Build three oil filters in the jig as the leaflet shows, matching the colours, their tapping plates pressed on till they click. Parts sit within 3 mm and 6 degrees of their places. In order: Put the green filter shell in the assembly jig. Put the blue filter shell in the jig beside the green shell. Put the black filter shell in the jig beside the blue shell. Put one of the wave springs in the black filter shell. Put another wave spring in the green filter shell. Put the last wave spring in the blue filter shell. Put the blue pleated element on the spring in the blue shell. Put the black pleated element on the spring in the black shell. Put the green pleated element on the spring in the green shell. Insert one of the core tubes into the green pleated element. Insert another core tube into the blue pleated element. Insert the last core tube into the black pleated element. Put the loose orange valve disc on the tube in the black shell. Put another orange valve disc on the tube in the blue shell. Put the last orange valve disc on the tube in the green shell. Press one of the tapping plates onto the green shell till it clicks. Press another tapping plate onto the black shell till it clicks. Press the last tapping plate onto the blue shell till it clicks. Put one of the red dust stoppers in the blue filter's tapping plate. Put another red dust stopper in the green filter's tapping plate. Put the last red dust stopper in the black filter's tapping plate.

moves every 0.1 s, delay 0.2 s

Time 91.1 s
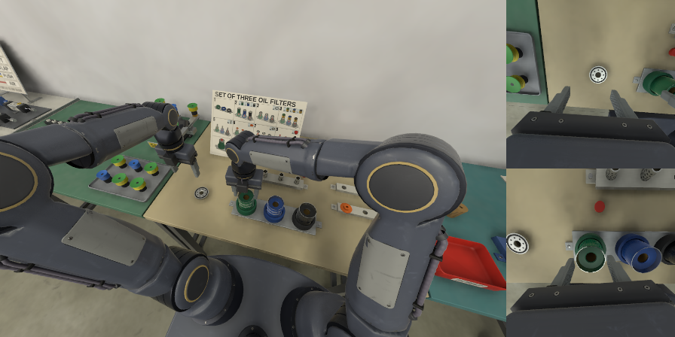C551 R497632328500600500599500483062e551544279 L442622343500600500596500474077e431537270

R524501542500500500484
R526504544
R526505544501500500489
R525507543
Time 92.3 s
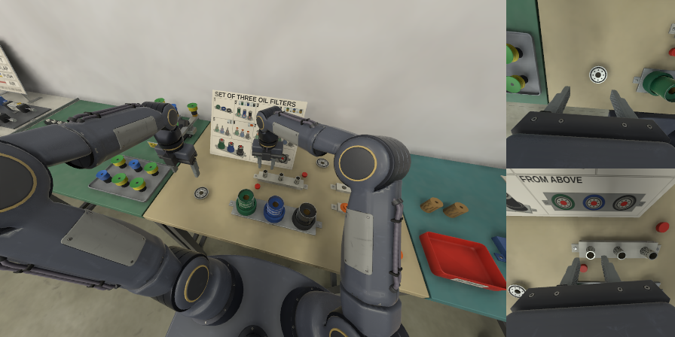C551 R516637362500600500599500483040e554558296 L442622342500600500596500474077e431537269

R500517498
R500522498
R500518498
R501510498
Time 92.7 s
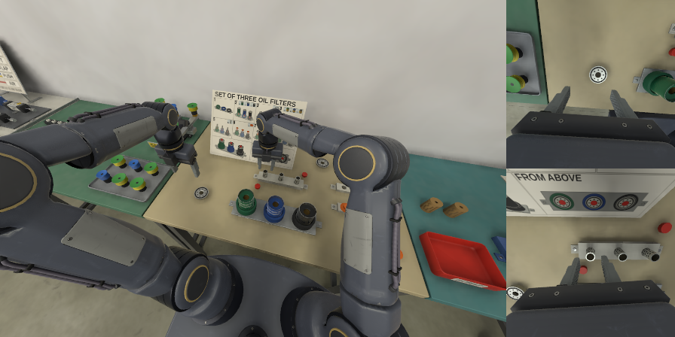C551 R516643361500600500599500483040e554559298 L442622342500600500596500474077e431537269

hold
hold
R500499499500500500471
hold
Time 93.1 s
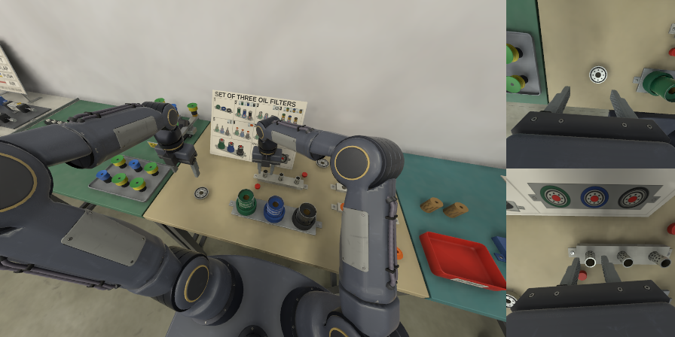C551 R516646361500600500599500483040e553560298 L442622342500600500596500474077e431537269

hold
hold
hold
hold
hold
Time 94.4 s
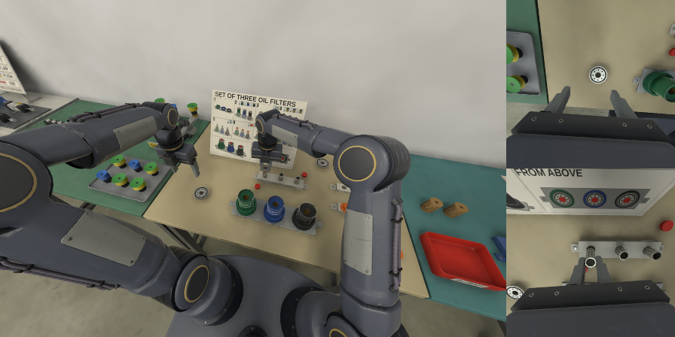C551 R513634357500600500599500483019e553554292 L442622342500600500596500474077e431537269

R479474459
R479477458
R477479457e501486479
R478483458
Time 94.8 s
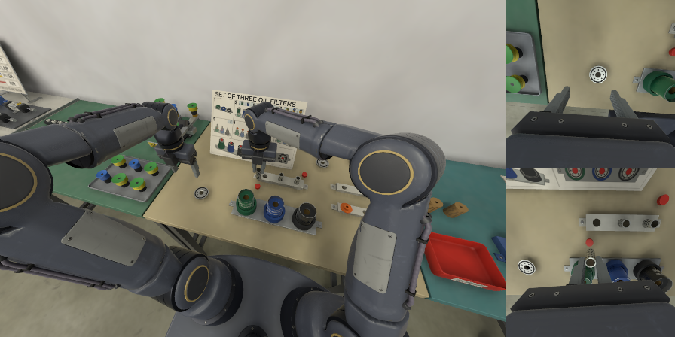C551 R505624343500600501599500483019e553545281 L442622342500600500596500474077e431537270

R483494466
R488505476
R494507487
hold
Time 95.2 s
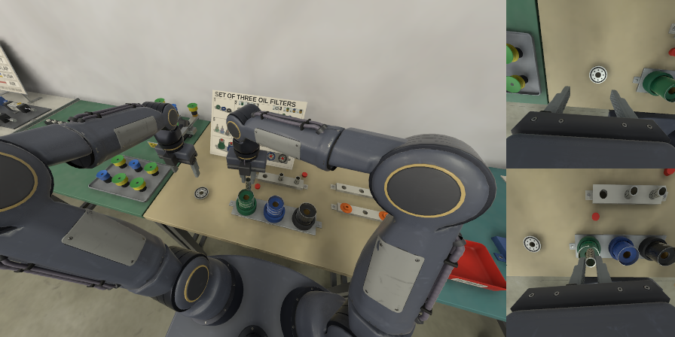C551 R497619328501600500599499483019e552542276 L442622343500600500596500474077e431537270

hold
hold
R502508499
R502517499
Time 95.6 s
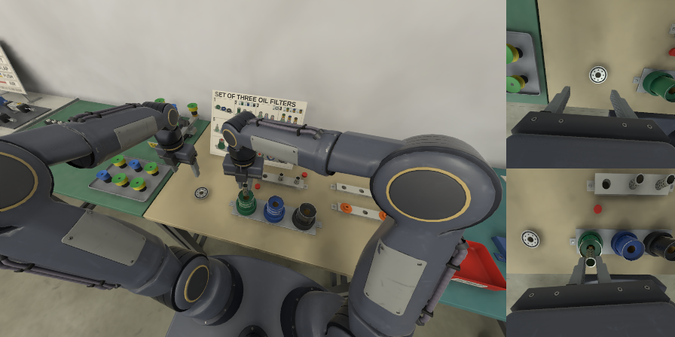C551 R496621326500600500599500483019e552542275 L442622343500600500596500474077e431537270

R502520499
R501520499
R500521499
R500522499
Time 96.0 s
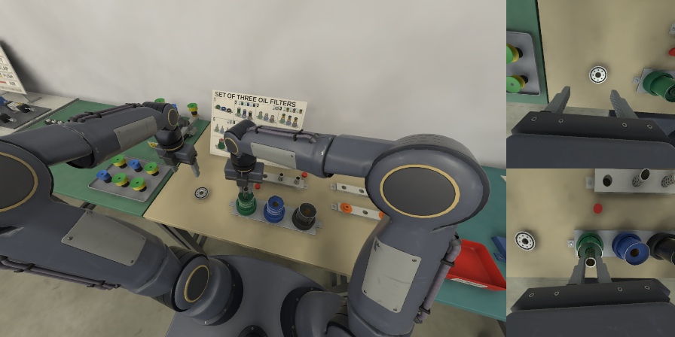C551 R496628326500600500599500483019e551543277 L442622343500600500596500474077e431537270

R500518499
R501514499
R501506499
hold
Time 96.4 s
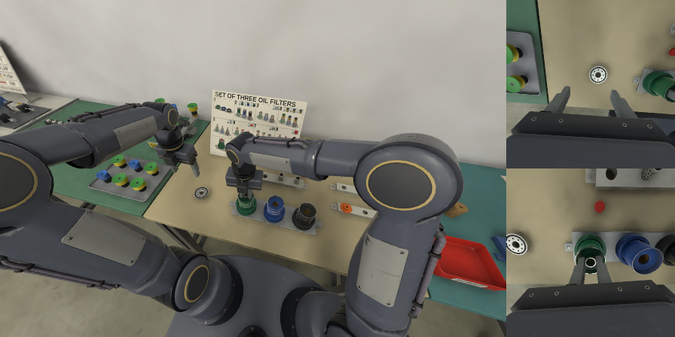C551 R496636326500600500599500483019e550545280 L442622343500600500596500474077e431537270

hold
R500499498500500500510
R500499499500500500507
R501499499
R501499499
hold
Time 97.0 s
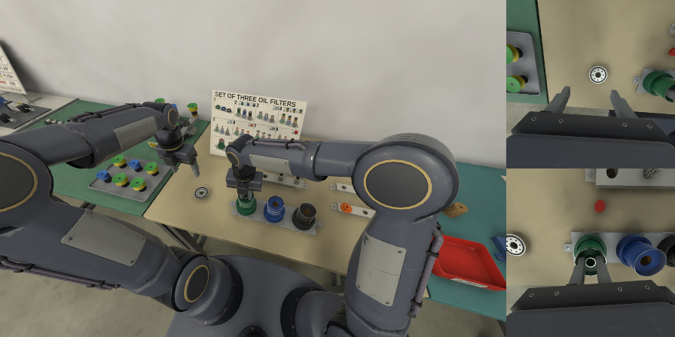C551 R496637326500600500599500483019e550545280 L442622343500600500596500474077e431537270

hold
hold
hold
R501498499
R502488500
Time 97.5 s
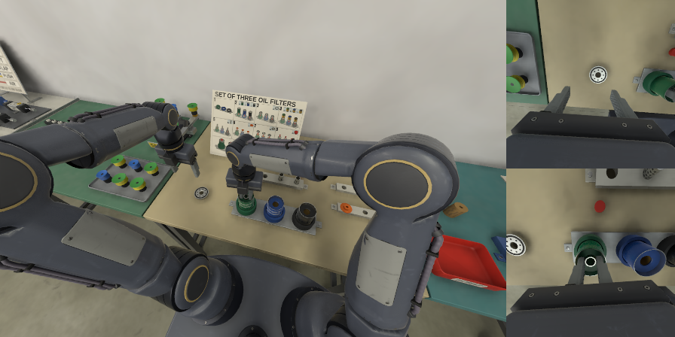C551 R496637326500600500599500483026e550545280 L442622343500600500596500474077e431537270

R505478502
R517475513
R530481524500500501508
R537492531
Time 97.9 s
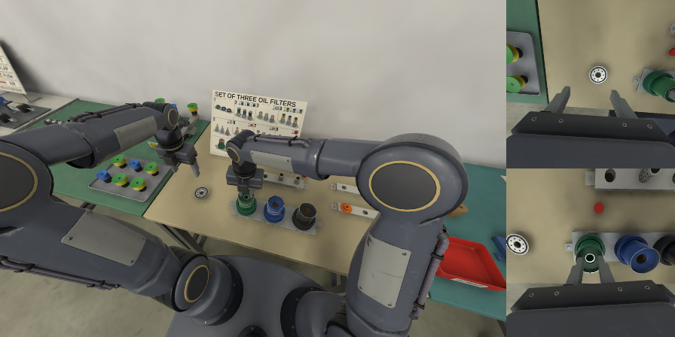C551 R499630328500600500599500483026e552543278 L442622343500600500596500474077e431537270

R540501533500500500512
R540508532
R541510533500500499513
R540512532
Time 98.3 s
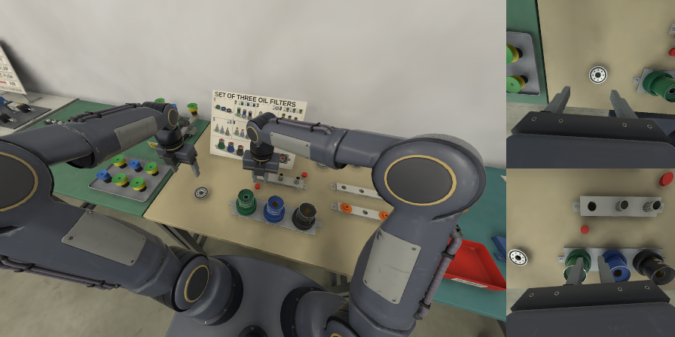C551 R515629342500600500599500483039e559546282 L442622343500600500596500474077e431537270

R538514531
R531515525
R521515517
R511509508501500500500
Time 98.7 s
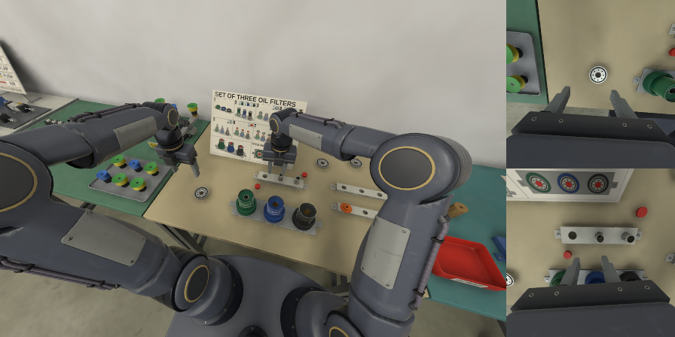C551 R529634354500600499599500483040e564551289 L442622342500600500596500474077e431537269

hold
hold
hold
R500511498
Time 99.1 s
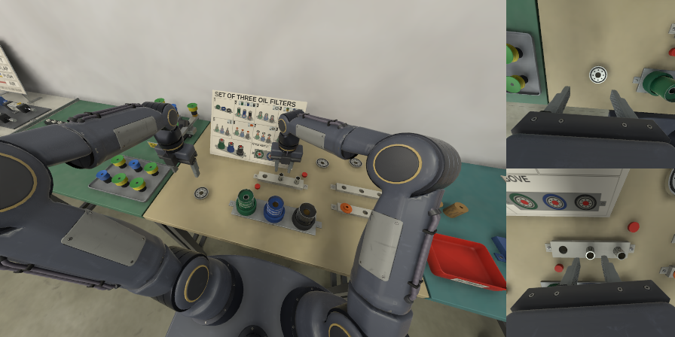C551 R533638357500600500599500483040e564552290 L442622342500600500596500474077e431537269

R500522498
R500522498
R500514499
R500507499
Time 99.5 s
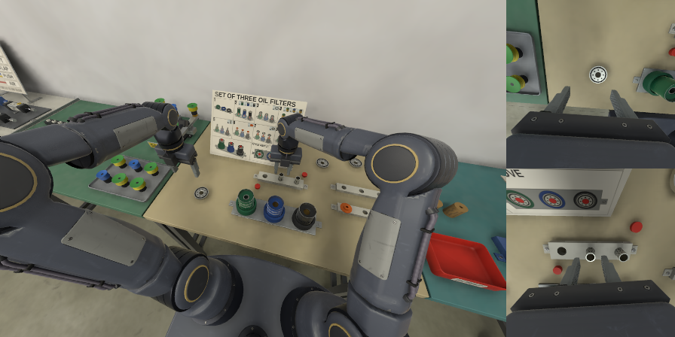C551 R533643357500600500599500483040e564554292 L442622342500600500596500474077e431537269

R501502498
hold
R501499499500500500471
hold
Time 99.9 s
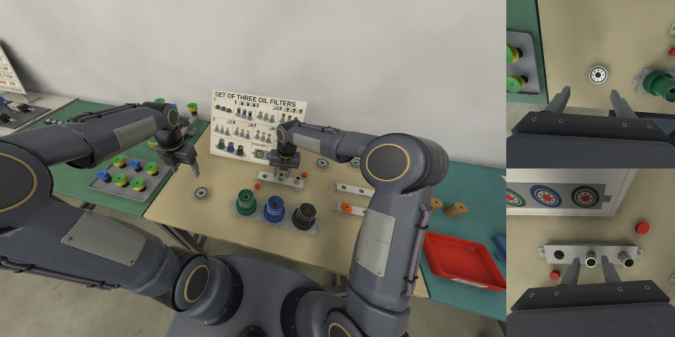C551 R532646357500600500599500483040e564555293 L442622342500600500596500474077e431537269

hold
hold
hold
hold
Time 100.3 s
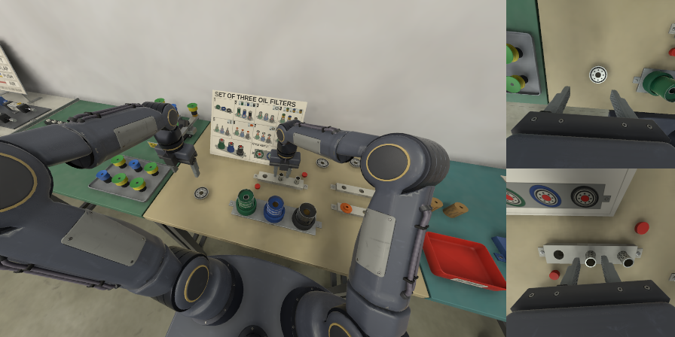C551 R532646357500600500599500483026e564555293 L442622342500600500596500474077e431537269

R500497499
R500488499
R500476498
R499463492
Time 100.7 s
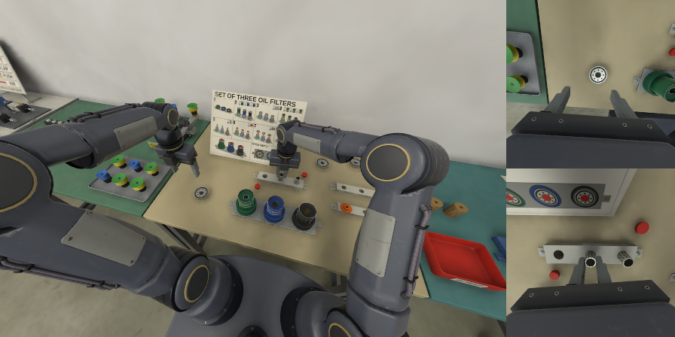C551 R532645357500600500599500483019e564554292 L442622342500600500596500474077e431537269

R497456484
R493459472
R490469462
R488477454
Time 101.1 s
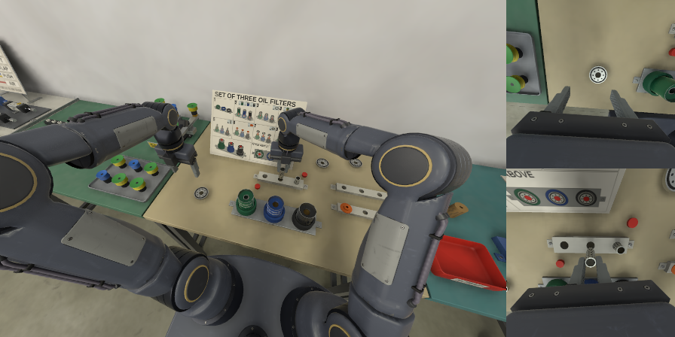C551 R531629351500600500599500483019e565547283 L442622342500600500596500474077e431537269

R488484451
R488488450
R488491451
R490496460
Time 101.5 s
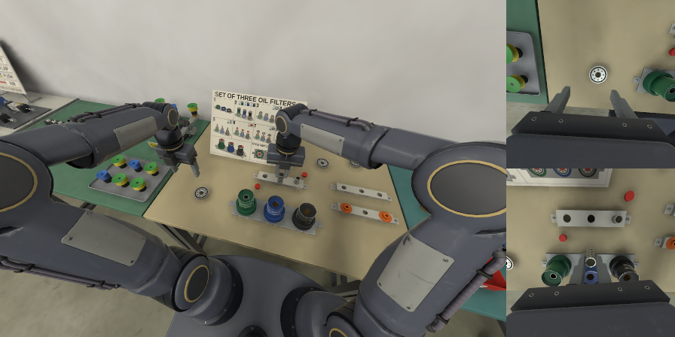C551 R525621331500600501599500483019e567539269 L442622343500600500596500474077e431537270

R493500470
R497502484
R499501494
hold
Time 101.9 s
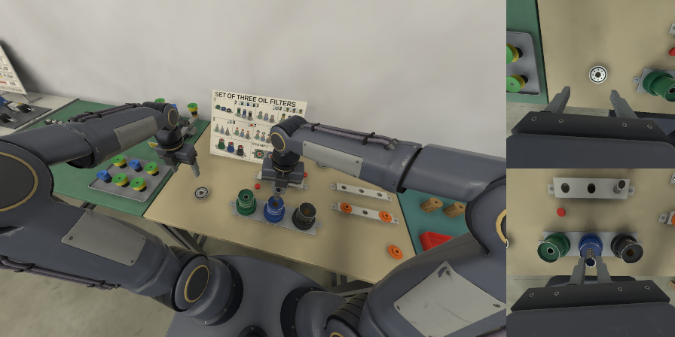C551 R522620319500600500599500483019e569537261 L442622343500600500596500474077e431537270

R500499499
R501500499
R501508499
R501516500
R500520500
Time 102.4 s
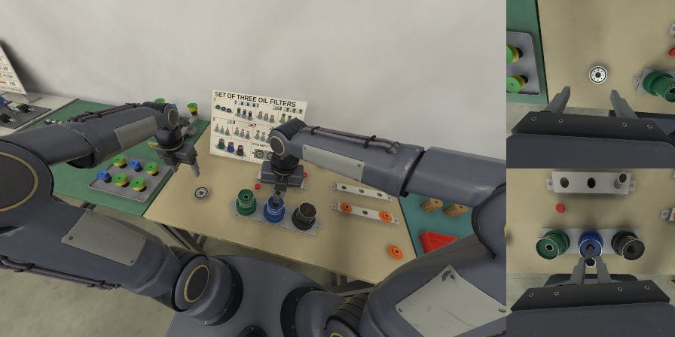C551 R522622318500600500599500483019e569537262 L442622343500600500596500474077e431537270

R500519499e501503508
R501520498
R501522498
R500519499
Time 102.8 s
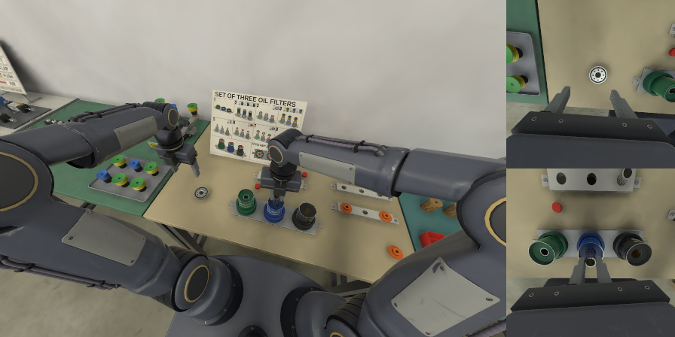C551 R522630318500600500599499483019e568538265 L442622343500600500596500474077e431537270

R500514499
R500506499
hold
hold
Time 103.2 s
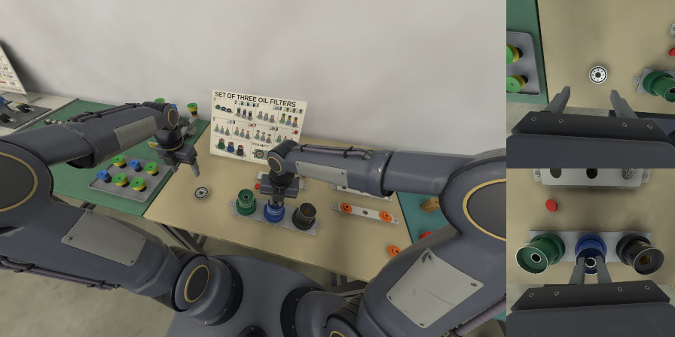C551 R522637318500600500599500483019e567539268 L442622343500600500596500474077e431537270

R501500499500500500510
R501500499500500500507
hold
hold
R500497499
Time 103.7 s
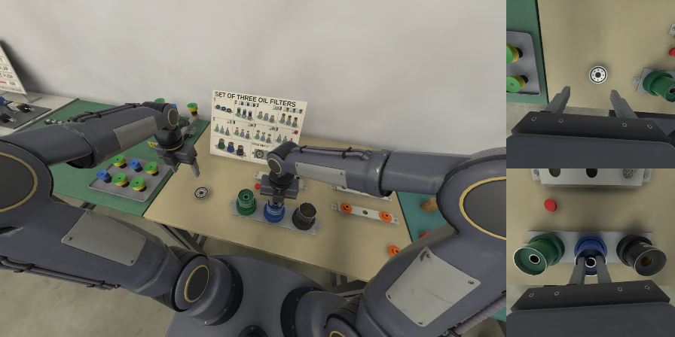C551 R522637318500600500599500483029e567539268 L442622343500600500596500474077e431537270

R501489499
R503480502
R512476513
R521479525500500501508
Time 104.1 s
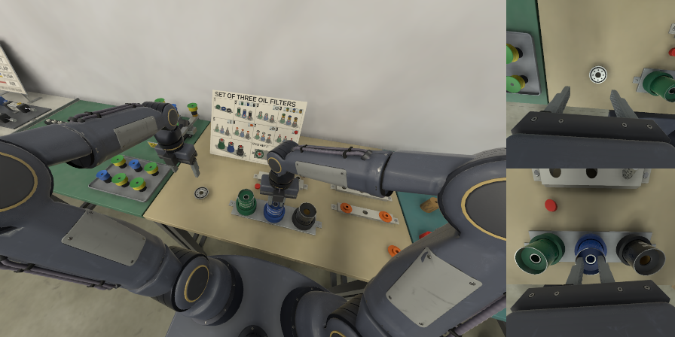C551 R522634319501600500599499483026e568538266 L442622343500600500596500474077e431537270

R529490534
R531502536500500500512
R532508537
R530510536501500499509
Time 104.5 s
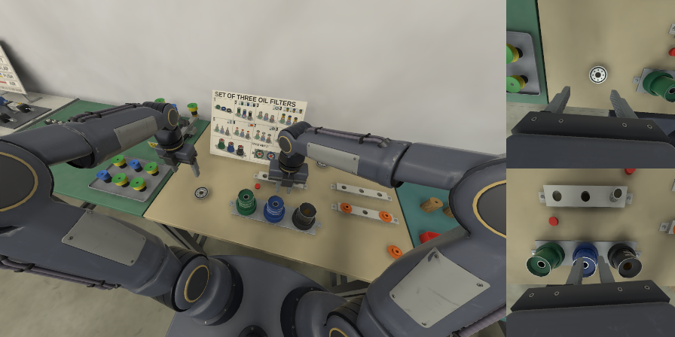C551 R533628332500600499599500483031e571541270 L442622343500600500596500474077e431537270

R530513536
R529515535
R524515527
R516514518
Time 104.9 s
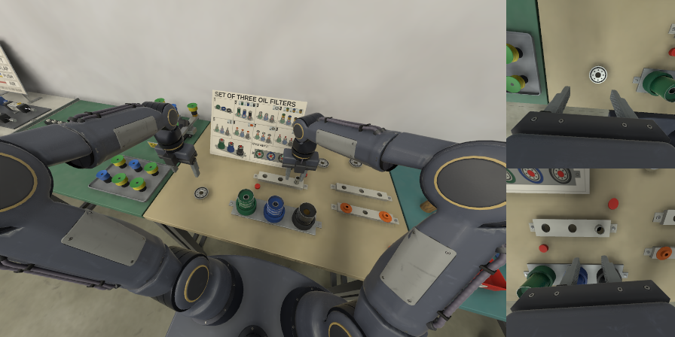C551 R544633345500600500599500483040e573546280 L442622343500600500596500474077e431537270

R508509508
hold
R500499499
hold
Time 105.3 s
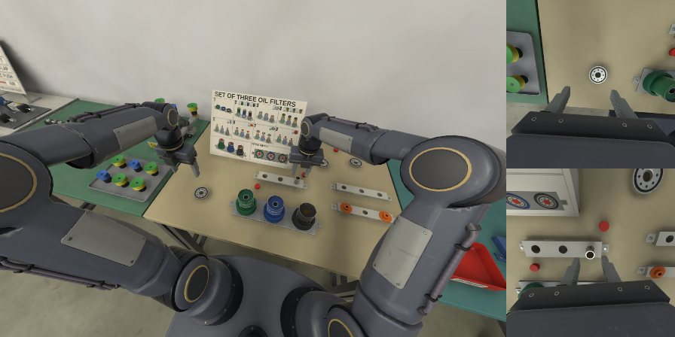C551 R550638352500600500599500483040e573549283 L442622342500600500596500474077e430537269

R500501499
R499511499
R499520499
R499521498
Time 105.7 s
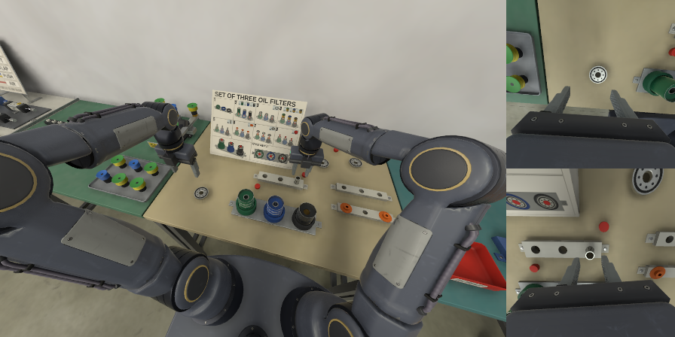C551 R550639352500600500599500483040e573549284 L442622342500600500596500474077e430537270

R500513499
R500506499
hold
hold
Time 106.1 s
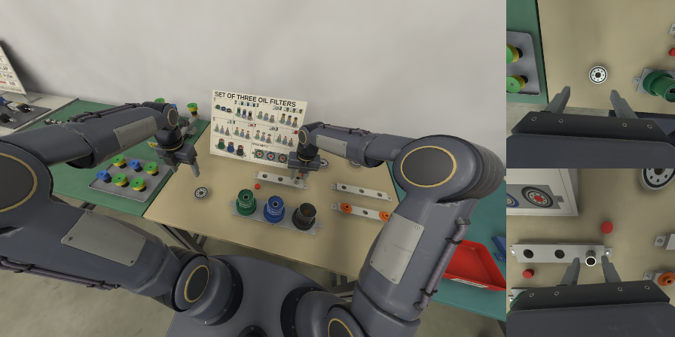C551 R549646352500600500599500483040e573551287 L442622342500600500596500474077e430537269

R500499499500500501471
hold
R501499499500500500500
hold
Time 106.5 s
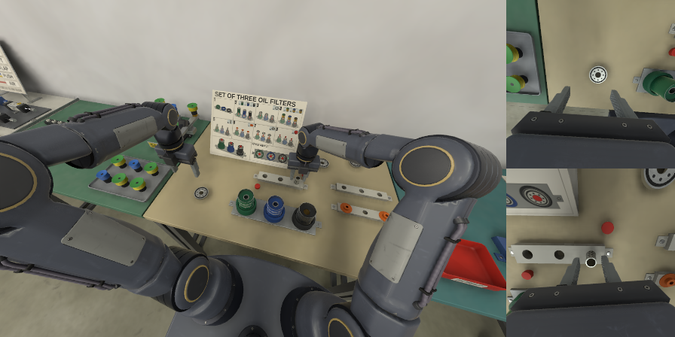C551 R549646352500600500599500483038e573551287 L442622342500600500596500474077e430537269

hold
hold
R500498499
R500488499
R500476496
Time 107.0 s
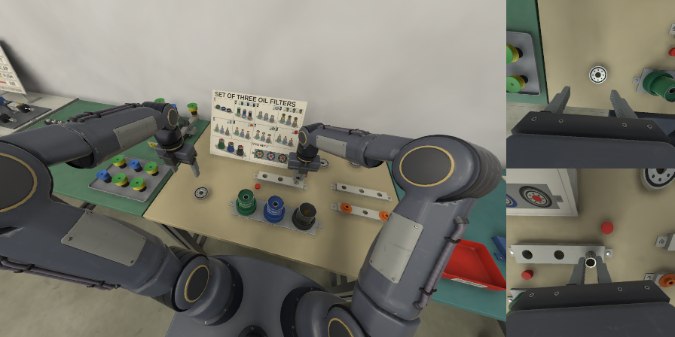C551 R549646352500600500599500483019e573551286 L442622342500600500596500474077e430537269

R500467485
R500463473
R500465462
R500470456
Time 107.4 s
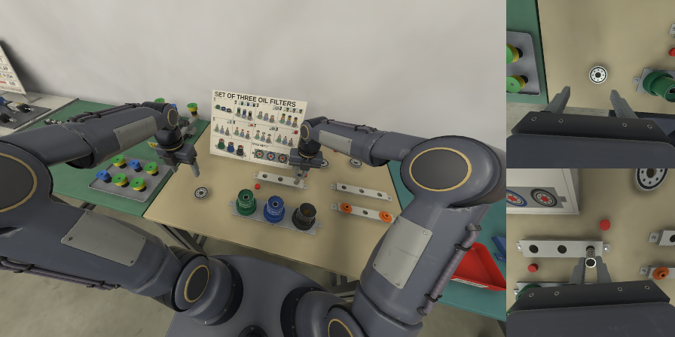C551 R549634347500600500599500483019e574546278 L442622342500600500596500474077e430537269

R500474453
R499476452
R499479450
R500484452
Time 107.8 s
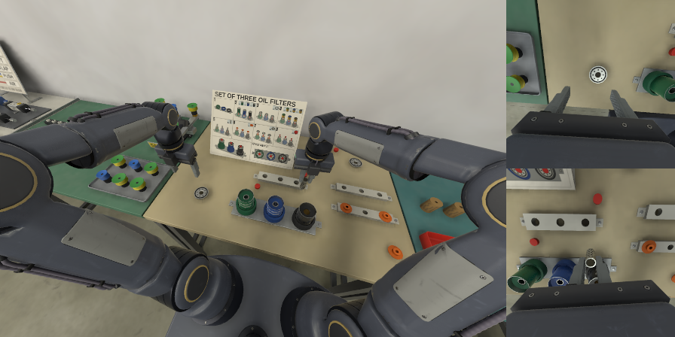C551 R549622328500600501599500483019e578538259 L442622343500600500596500474077e430537270

R500495461
R500505474
R500507487
hold
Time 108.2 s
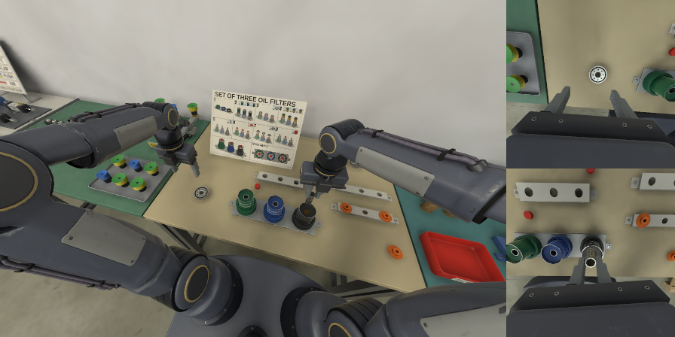C551 R548619313500600501599500483019e580536245 L442622343500600500596500474077e431537270

hold
hold
R500509498
R500518498
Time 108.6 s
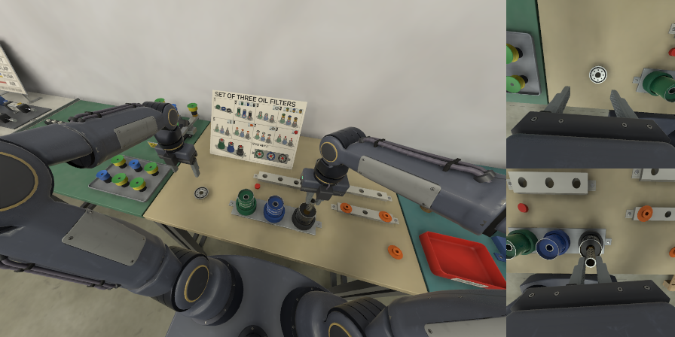C551 R548620311500600500599500483019e580536245 L442622343500600500596500474077e431537270

R500521499
R500519499
R500521499
R500522499
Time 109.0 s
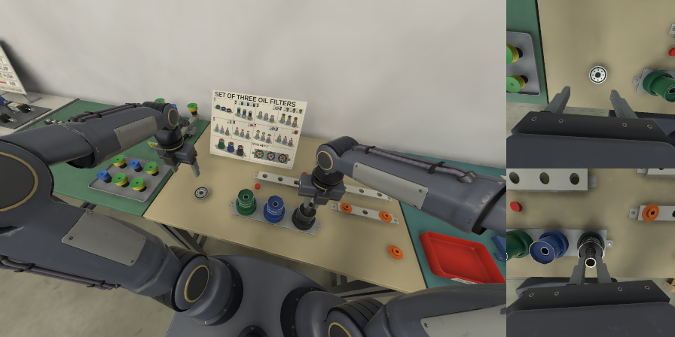C551 R548629311500600500599500483019e580536248 L442622343500600500596500474077e431537270

R500518500
R500513499
R501506499
hold
